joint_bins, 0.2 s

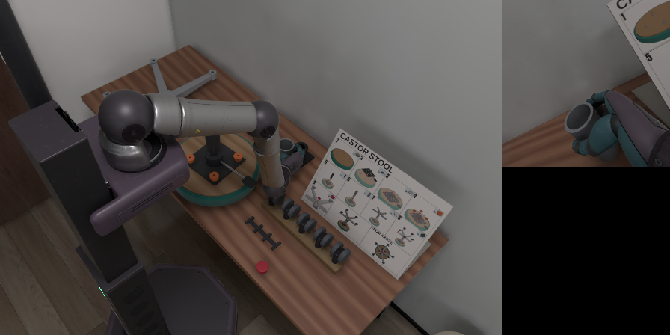R joints 16 113 3 55 -46 -62 82, 625 37 107, 38 84 -39, 91 -42 0, 60, tips 15 8 124, 24 83 126, 6 84 125, -10 40 66, -21 39 60. Torso joints 923. Base. Camera -192 -673 1307, 43 47 -77, 74 -67 1

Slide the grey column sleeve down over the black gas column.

128 128 128 128 128 128 128 156 128 128 128 128 127 128 128 128 128 128 128 128 128 128 128 128 128 128 128
